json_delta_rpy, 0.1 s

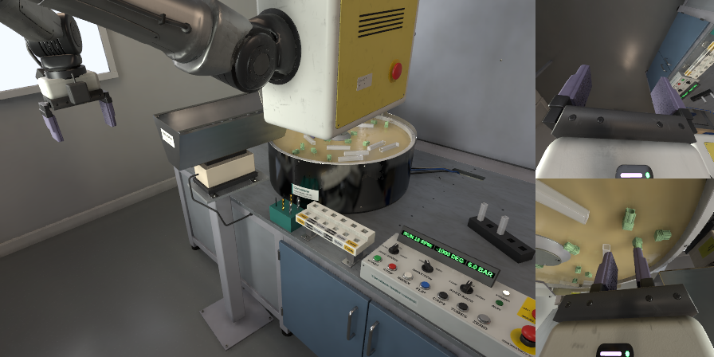R 443 -469 306, 32 -3 -95, 7 100 0, 28. L 313 437 634, 0 0 -100, 0 -100 0, 94. Base. Camera -438 622 858, 65 -59 -48, -69 -72 -6

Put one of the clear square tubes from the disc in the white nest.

{"right": {"position": {"x": 10.5, "y": -12.7, "z": -5.1}, "rotation": {"roll": -0.4, "pitch": -2.3, "yaw": -5.7}}}
